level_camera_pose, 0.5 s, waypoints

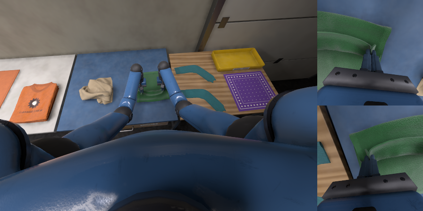R 37 767 474, 2 99 -14, -100 0 -10, 4. L -140 767 454, 1 99 -14, -99 0 -10, 4. Base. Head -6 67. Camera 1620, 0 92 39, 100 0 0
R509692369502599486400500490004 L465692363501599486401500490004 B500500500 E500500

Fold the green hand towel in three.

R510684363503597478401501490000 L465684359502597478401500490000
